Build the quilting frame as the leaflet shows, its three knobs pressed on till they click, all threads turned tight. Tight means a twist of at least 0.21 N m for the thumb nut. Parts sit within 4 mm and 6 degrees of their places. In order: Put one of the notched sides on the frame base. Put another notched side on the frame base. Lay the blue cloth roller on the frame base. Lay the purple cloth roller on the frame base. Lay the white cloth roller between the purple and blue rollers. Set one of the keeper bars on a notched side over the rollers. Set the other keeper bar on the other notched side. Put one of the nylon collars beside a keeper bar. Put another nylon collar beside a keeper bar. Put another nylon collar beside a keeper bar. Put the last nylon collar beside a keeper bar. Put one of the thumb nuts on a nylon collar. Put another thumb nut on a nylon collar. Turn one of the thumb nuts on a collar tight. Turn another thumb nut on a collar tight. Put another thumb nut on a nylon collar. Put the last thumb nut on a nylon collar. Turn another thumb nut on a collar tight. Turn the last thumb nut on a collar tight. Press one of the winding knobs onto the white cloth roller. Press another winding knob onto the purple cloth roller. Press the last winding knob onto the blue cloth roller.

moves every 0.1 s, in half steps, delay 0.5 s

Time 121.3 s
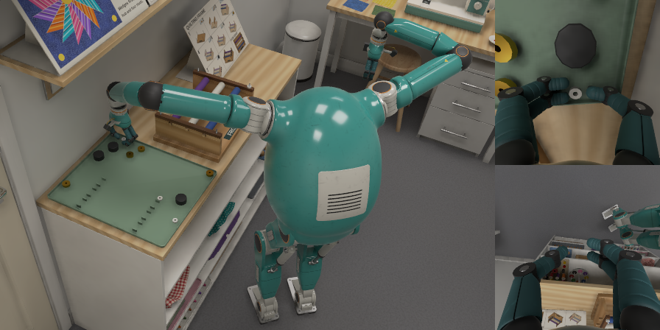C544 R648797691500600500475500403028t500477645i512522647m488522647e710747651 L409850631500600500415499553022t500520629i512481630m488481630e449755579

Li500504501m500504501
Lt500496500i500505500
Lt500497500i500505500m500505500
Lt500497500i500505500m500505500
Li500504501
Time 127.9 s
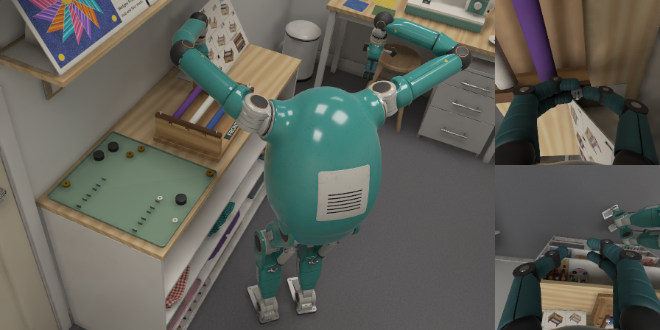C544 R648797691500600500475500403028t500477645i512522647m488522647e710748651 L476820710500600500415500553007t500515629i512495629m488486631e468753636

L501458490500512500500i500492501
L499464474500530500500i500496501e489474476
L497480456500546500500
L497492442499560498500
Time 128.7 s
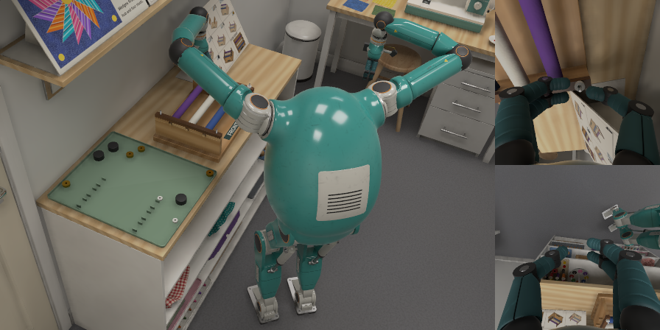C544 R648797691500600500475500403028t500477645i512522647m488522647e710748651 L476812706500600501425499566022t500520629i512482630m488481631e465748630

L495502436497568499500
L497502435497570499500
L498502436499568498500
L498502436499568498500
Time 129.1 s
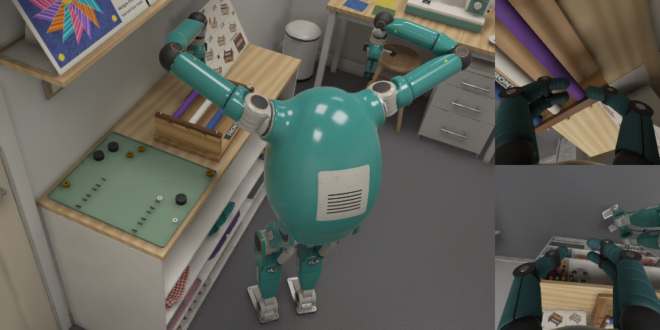C544 R648797691500600500475500403028t500477645i512522647m488522647e710748651 L475812692500600501465499594022t500521629i512482630m488481631e458748618

L497502437500570500500
L497502437500570500500
L497502435499568498500
L497502435499568498500
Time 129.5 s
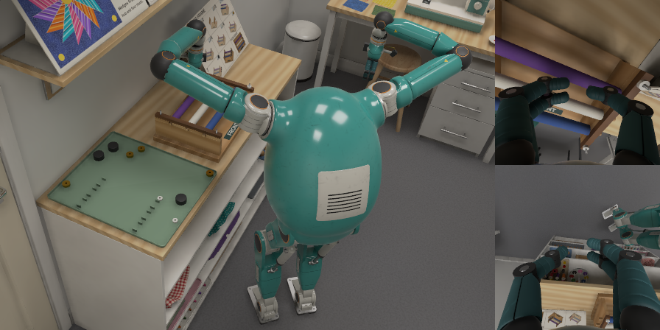C544 R648797691500600500475500403028t500477645i512522647m488522647e710748651 L475813678500600500516500599022t500521629i512482630m488481631e453748605

L498500436500568500500
L497502437500568500500
L496502440499566498500
L498502451497554499500
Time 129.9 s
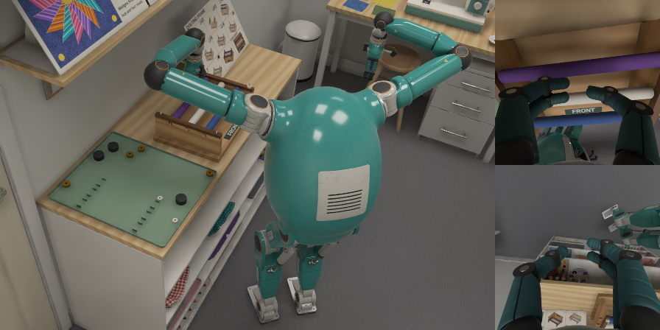C544 R648797691500600500475500403028t500477645i512522647m488522647e710748651 L474813664500600500563500577022t500521629i512482630m488481631e451749592

L500502464498538501500
L499500481500520500500
hold
hold
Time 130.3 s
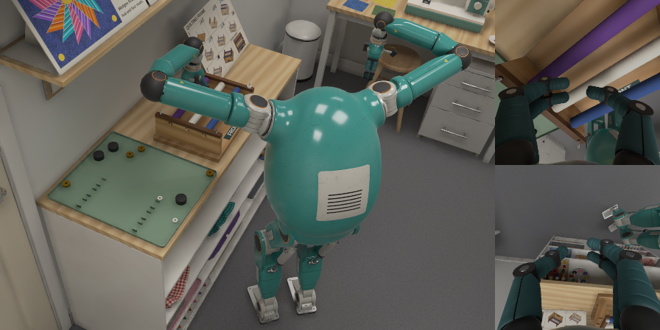C544 R648797691500600500475500403028t500477645i512522647m488522647e710748651 L474814650500600501593500537022t500521629i512482630m488481631e451749578

hold
B500500502
B500500510
B500500520
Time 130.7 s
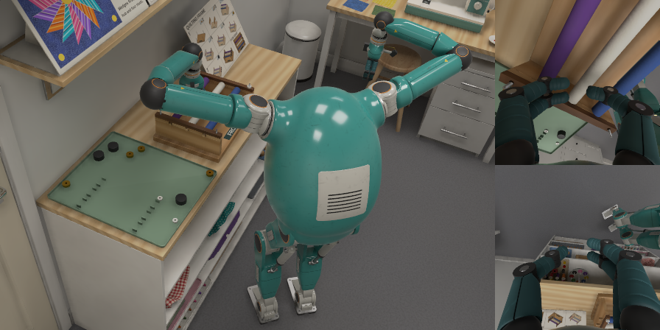C544 R648797691500600500475500403028t500477645i512522647m488522647e710748651 L474814644500600501599500514022t500521629i512482630m488481631e451749573

B500500531
B500500541
B500500550
B500500557
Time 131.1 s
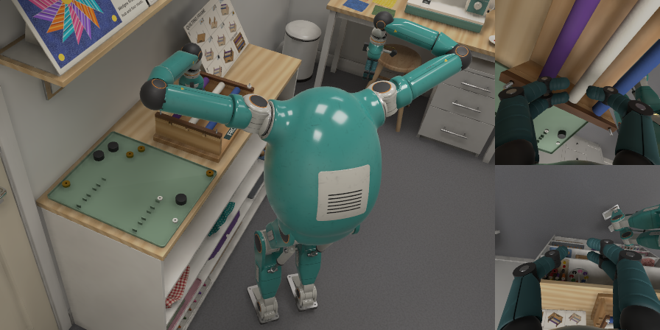C544 R647797692500600500476500403028t500477645i512522647m488522647e709748653 L473814642500600500599500515022t500521629i512482630m488481631e452749571

B500500564
B500501571
B500501576
B500500577
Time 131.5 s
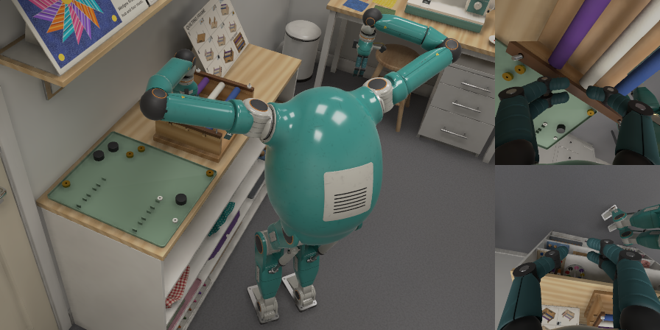C544 R634797698500600500488500401028t500477645i512522647m488522647e701748666 L467814628500600500596500527022t500521629i512482630m488481631e454749555

B500500578
B500500580
B500500579
B500500575
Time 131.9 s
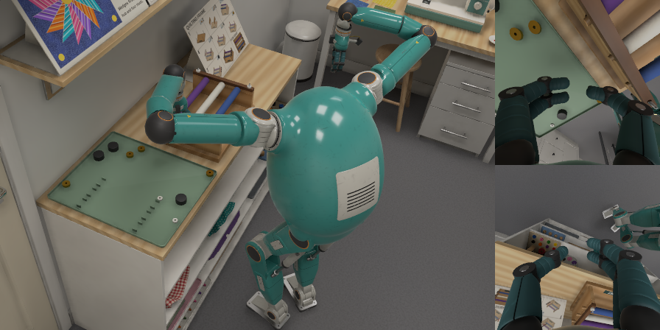C544 R609797705500600500509500400028t500477645i512522647m488522647e681748688 L460814602500600500589500546022t500521629i512482630m488481631e463749527

B500500571
B501500566
B501500558
B500500550
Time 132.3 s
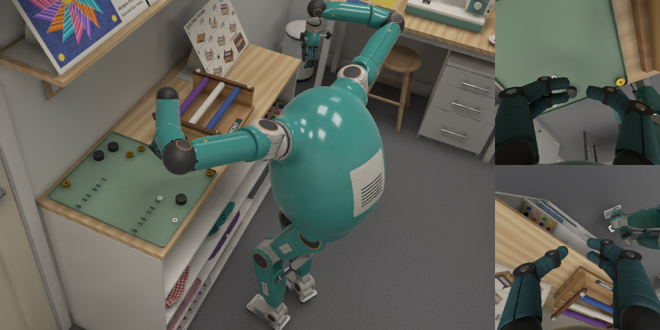C544 R580797706500600500532500405028t500477645i512522647m488522647e653748707 L460814571500600500575500566022t500521629i512482630m488481631e480749499

B500500541
B500500532
B500500522
B500500511
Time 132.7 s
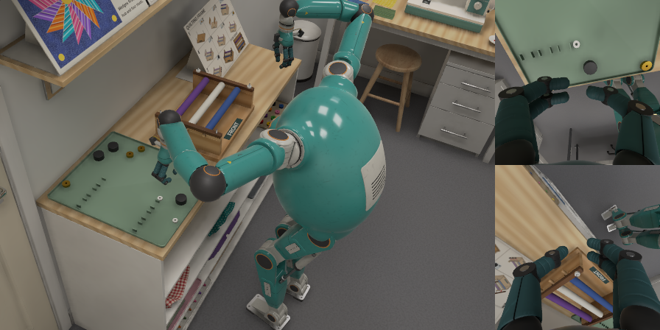C544 R555797702500600500550500414028t500477645i512522647m488522647e627748717 L465814545500600500560500580022t500521629i512482630m488481631e499749479

hold
hold
L499530503 B500500500
L498562504500502500500
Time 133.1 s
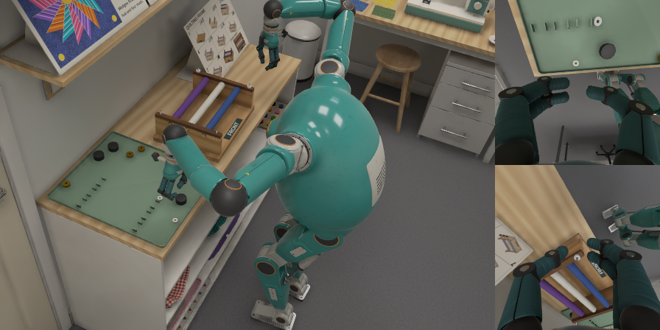C544 R544797698500600500559500419028t500477645i512522647m488522647e614748721 L470814533500600500552500585022t500521629i512482630m488481631e511749471

L496588505
L494598506500502500500
L497588507
L498566504501502502500
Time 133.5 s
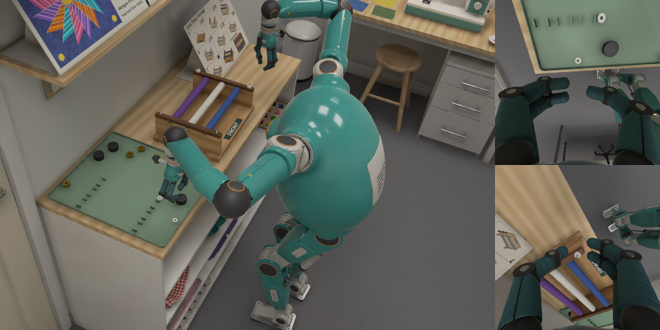C544 R543797698500600500559500419028t500477645i512522647m488522647e613748721 L470816533500600500552500586022t500521629i512482630m488481631e511749470

L498536501
hold
hold
hold
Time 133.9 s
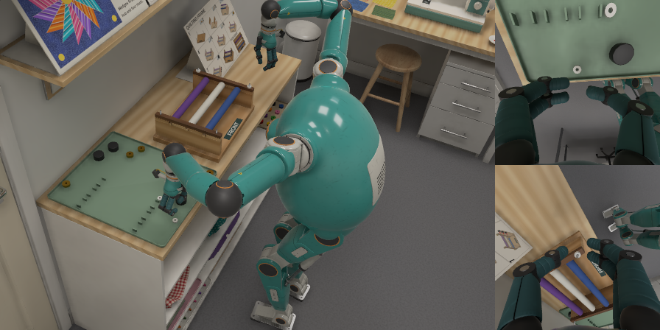C544 R543797698500600500559500420028t500477645i512522647m488522647e613748721 L469836534500600500553500585022t500521629i512482630m488481631e504752473

hold
L498512501
L497526502499500498500
L498534501
L498534501
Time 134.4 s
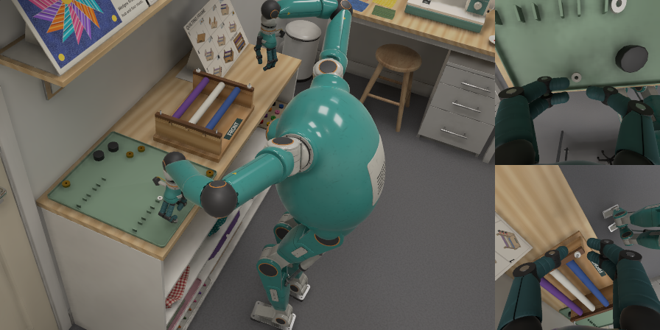C544 R543797698500600500559500420028t500477645i512522647m488522647e613748721 L468840534499600500553500585022t500521629i512482630m488481631e503753474

L500534500
L501530502
L503518501
L500506500
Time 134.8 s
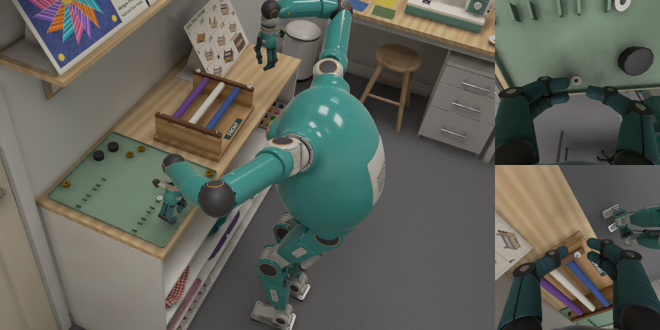C544 R543797698500600500559500420028t500477645i512522647m488522647e613748721 L468845534500600500553500584022t500521629i512482630m488481631e501755475

L500504500502500499500i500499501
Lt500500501
hold
Lt500495501i500503501m500503501
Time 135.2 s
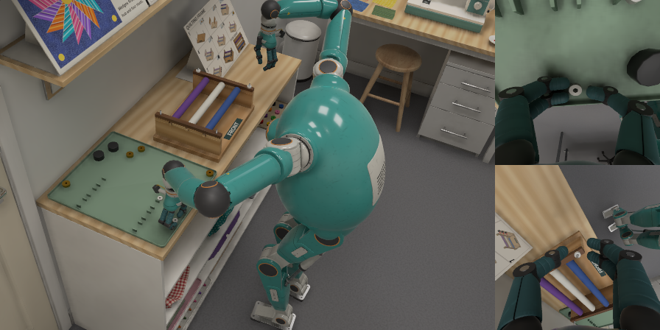C544 R543797698500600500559500420028t500477645i512522647m488522647e613748721 L468850534500600499553501585022t500520629i512482630m488481630e499757476

Li500504501m500504501
hold
Lt500497500i500505500m500505500
Lt500497500i500505500m500505500
hold
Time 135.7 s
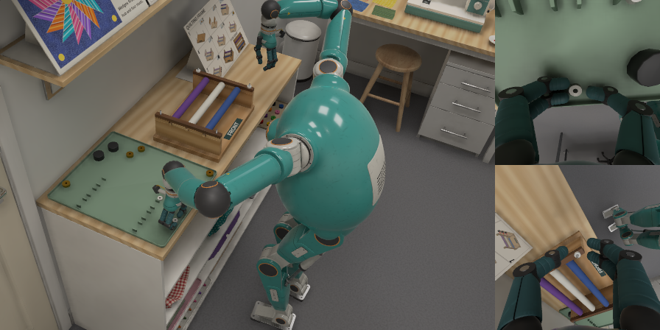C544 R543797698500600500559500420028t500477645i512522647m488522647e613748721 L468850534500600500553500585022t500520629i512482630m488481630e499756476

Lt500502501i500501501m500504501
Lt500501500m500500501
Lt500499498i500501499m500501499
L502506499t500497498
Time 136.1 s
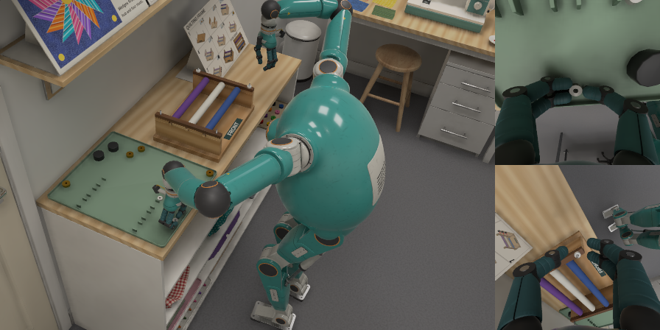C544 R543797698500600500559500420028t500477645i512522647m488522647e613748721 L468850535500600500553500585012t500515629i512486630m488486630e499757476

L502504499i500502499m500502499
L502496499i500502500
L502488499t500497500
L500480500
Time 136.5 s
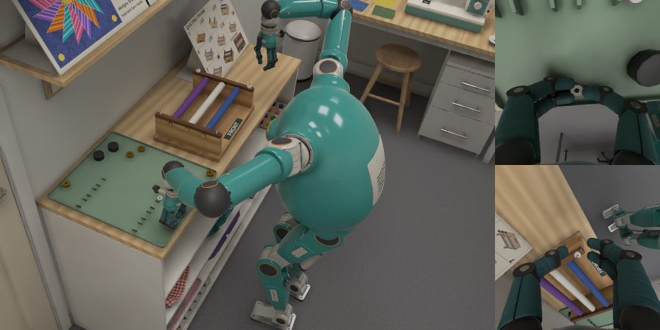C544 R543797698500600500559500420028t500477645i512522647m488522647e613748721 L468850534500600500553500585010t500515629i512489630m488489630e499756476

L500478500
L500486500
hold
hold
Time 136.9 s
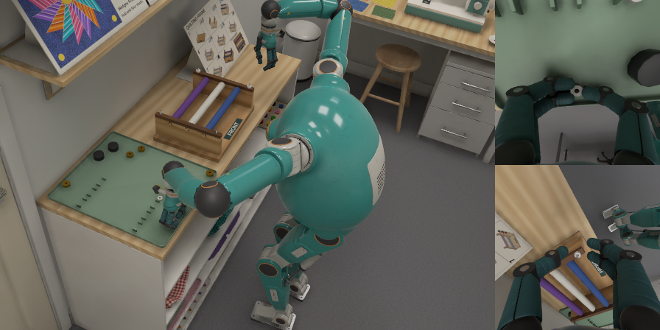C544 R543797698500600500559500420028t500477645i512522647m488522647e613748721 L468850534500600500553500585008t500514628i512489630m488489630e499756476

hold
L502474506
L506448516
L517444547
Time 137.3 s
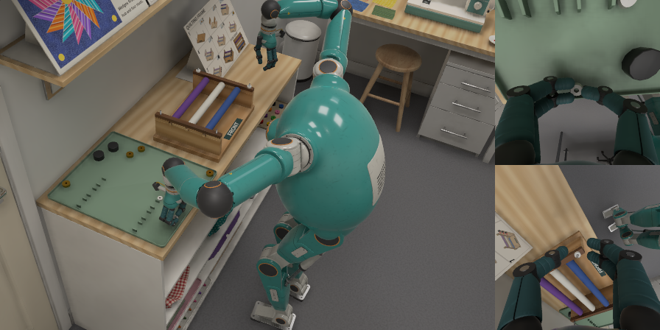C544 R543797698500600500559500420028t500477645i512522647m488522647e613748721 L468846534500600500553500585008t500514629i512488630m488488630e500755475

L531456578e463494534
L536464594
L538466597
L538468597
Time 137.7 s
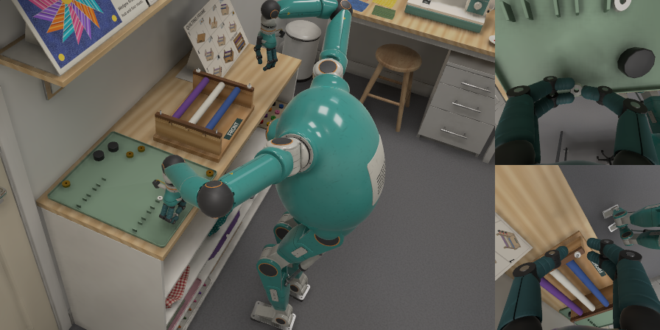C544 R543797698500600500559500420028t500477645i512522647m488522647e613748721 L469841536500600500553500585008t500514629i512488630m488488630e501754475

L538466597
L538466597500502500500e445490587
L537468598e450484598
L537468598
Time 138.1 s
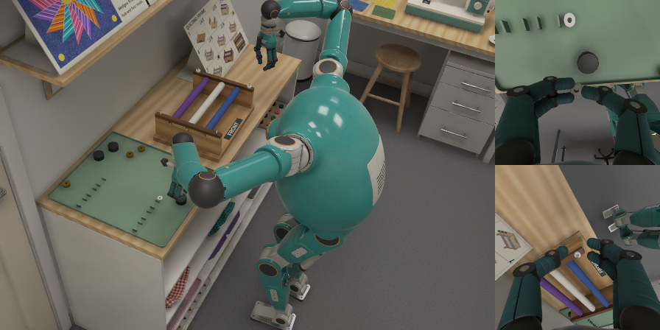C544 R543797698500600500559500420028t500477645i512522647m488522647e613748721 L476832555500600500553500585008t500514629i512488630m488488630e491753484

L537468595
L537466595
L537468595i500503498e484480605
L537468598
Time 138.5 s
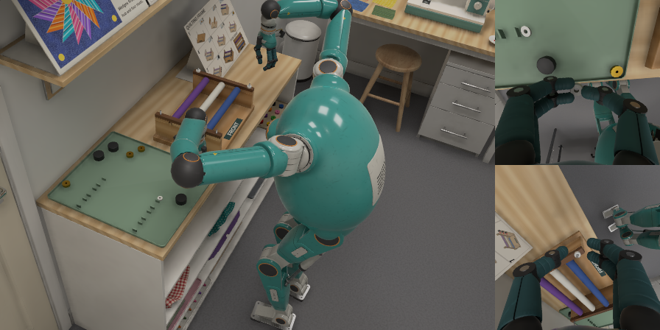C544 R543797698500600500559500420028t500477645i512522647m488522647e613747721 L484824576500600500554500584008t500514629i512488630m488488630e479751503

L536468594
L530474577
L521482553
L512492528502502499500
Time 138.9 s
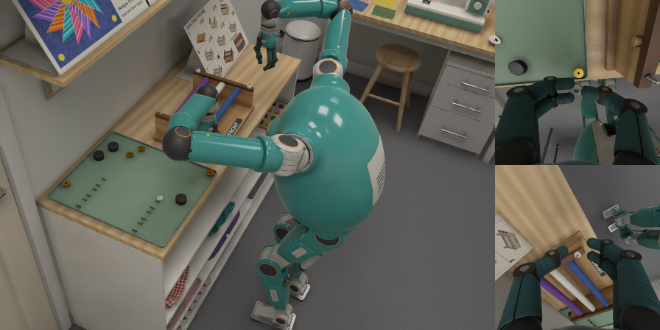C544 R543797698500600500559500420028t500477645i512522647m488522647e613748721 L492817597500600500554500584008t500514629i512488630m488488630e473748526

hold
hold
hold
hold
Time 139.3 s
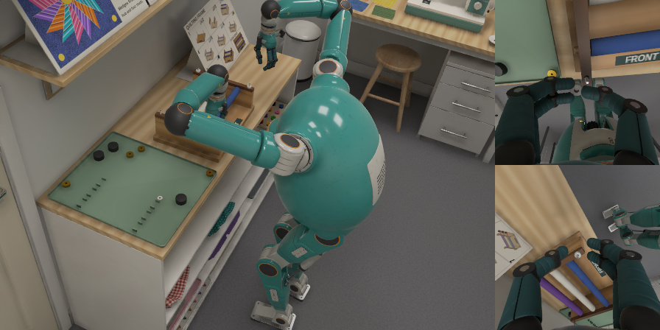C544 R543797698500600500559500420028t500477645i512522647m488522647e613748721 L498812614500600500554500584008t500514629i512488630m488488630e473746544

L499512503
L501522504
L501524502
L500518500
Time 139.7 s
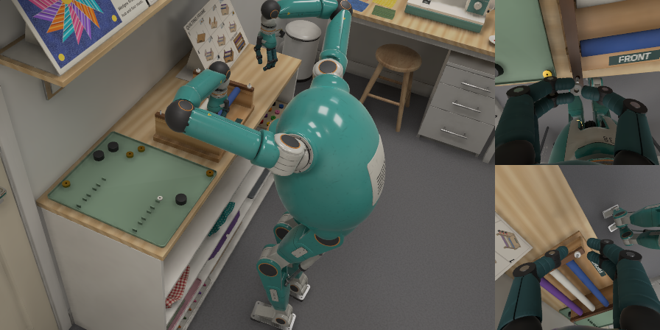C544 R543797698500600500559500420028t500477645i512522647m488522647e613748721 L499811615500600500555500584008t500514629i512488630m488488630e473746545

L502518499
L502518499
L500518500e499504503
L500514500t500499500e501498502
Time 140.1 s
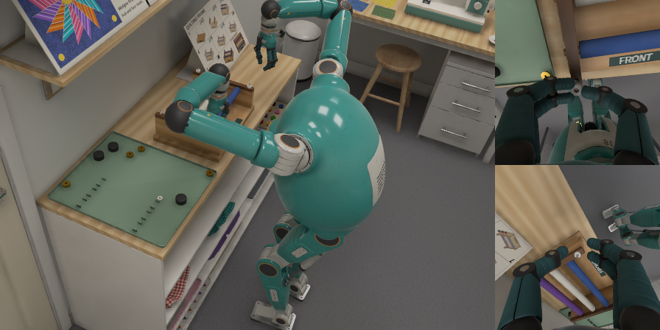C544 R543797698500600500559500420028t500477645i512522647m488522647e613748721 L499815616500600500555500584008t500514629i512488630m488488630e473748546

L500508500e501498502
Le500500500
hold
hold
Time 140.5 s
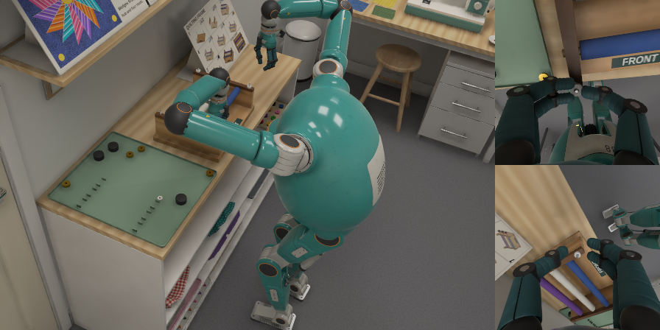C544 R543797698500600500559500420028t500477645i512522647m488522647e613748721 L499819615500600500555500584008t500514629i512489630m488489630e472749546

Lt500499500i500501500m500501500
L500498500t500500499i500501500m500500501
Lt500502500i500498500m500498500
L500496500t500503500i500497500m500497500
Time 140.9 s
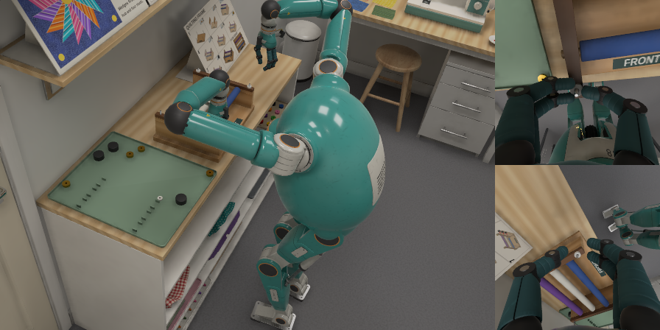C544 R543797698500600500559500420028t500477645i512522647m488522647e613747721 L499820615500600500555500584008t500514630i512489630m488489630e472749546

Lt500504500i500495499m500496499
L500494500t500505500i500494500m500494500
L500474500
L495452496500502500500t500502500
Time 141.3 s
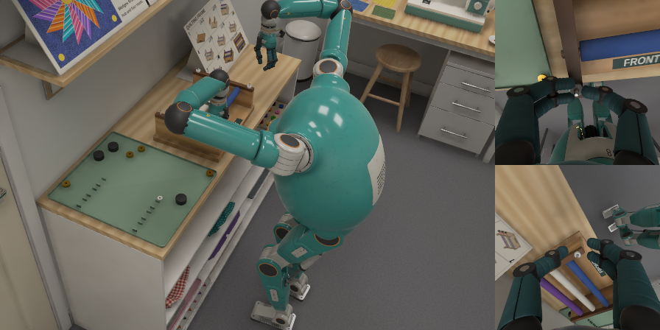C544 R543797698500600500559500420028t500477645i512522647m488522647e613747721 L499820615500600500555500584009t500515629i512488630m488489631e472749546

L481456479500516500500m500498500
L464474457500534500500
L452506439500548500500m500499500
L443530430500554500500
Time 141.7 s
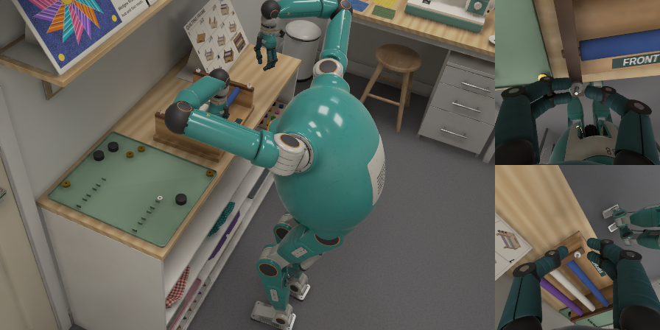C544 R543797698500600500559500420028t500477645i512522647m488522647e613747721 L499817615500600500555499584019t500520629i512483630m488483630e473748546

L442542428498556501500
L442542428498556501500
L441542426500558500500e512522420
L441542426500558500500e516518420
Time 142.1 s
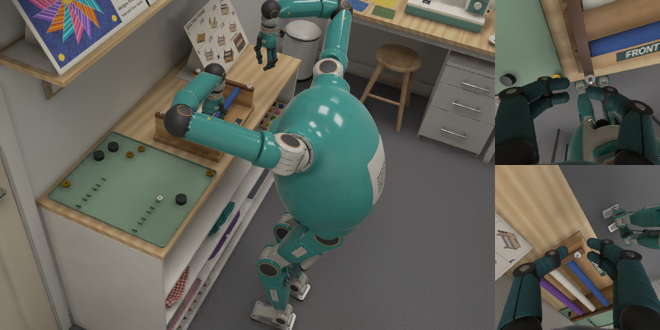C544 R543797698500600500559500420028t500477645i512522647m488522647e613747721 L492811607500600501572499569022t500520629i512482630m488481630e472747535

L441544426501558502500e519522427
L441544426501558502500e522518432
L442542428500558500500
L442540428500558500500
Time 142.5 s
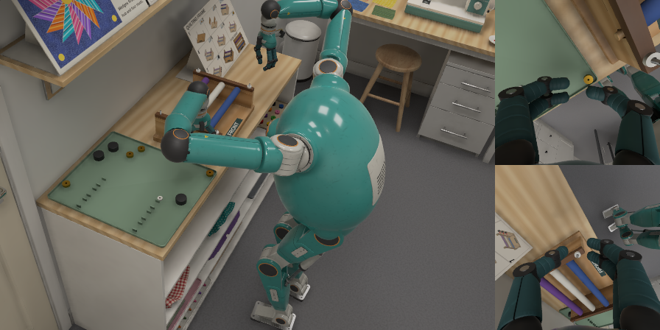C544 R543797698500600500559500420028t500477645i512522647m488522647e613747721 L479821591500600500594500533022t500520630i512482630m488481630e473754517

L441542429500558500500
L444540431499554503500
L455534443499544503500
L468524459500532500500
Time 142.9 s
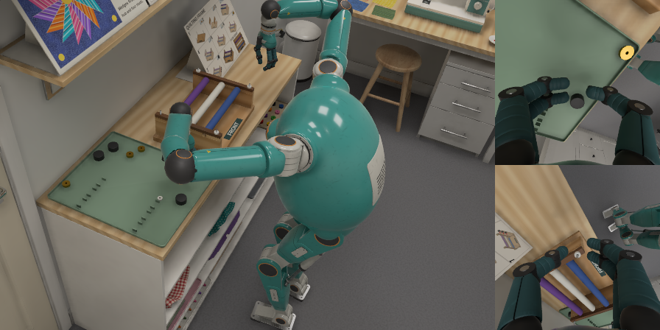C544 R543797698500600500559500420028t500477645i512522647m488522647e613747721 L467830575500600500600500491022t500520630i512482630m488481630e478758502

L483512478500518500500
hold
hold
hold
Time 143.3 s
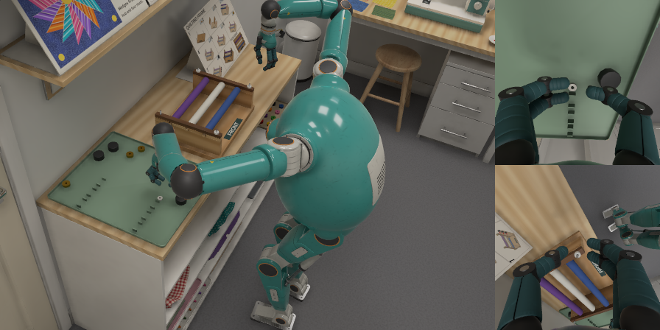C544 R543797698500600500559500420028t500477645i512522647m488522647e613748721 L455838560500600500589500454022t500520630i512482630m488481630e483761493

L501516502
L501532502
L501536502
L500532500
L500530500e494506509
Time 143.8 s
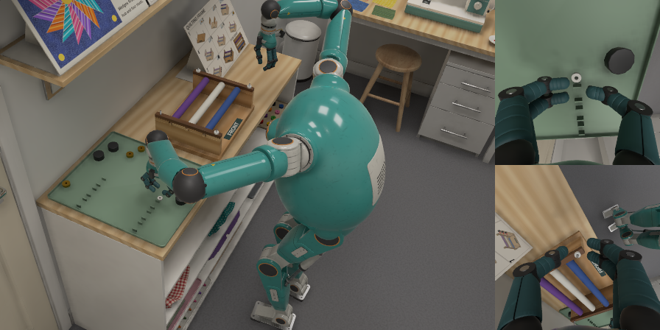C544 R543797698500600500559500420028t500477645i512522647m488522647e613748721 L453840557500600500585500447022t500520630i512482630m488481630e483761492

L500528500
L500516500
L500506500
Li500499501
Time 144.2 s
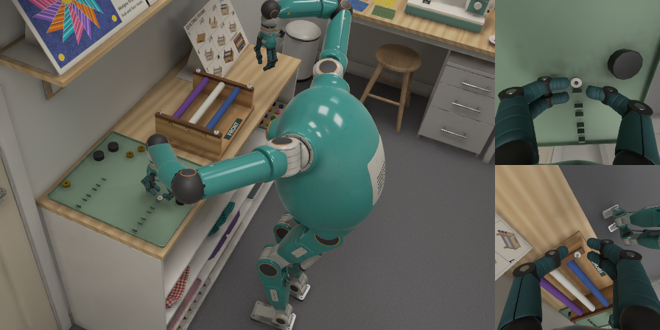C544 R543797698500600500559500420028t500477645i512522647m488522647e613748721 L453846558500600500585500447022t500520630i512482630m488481630e482764493

hold
Lt500496501i500503501m500503501
Lt500495501i500504501m500504501
hold
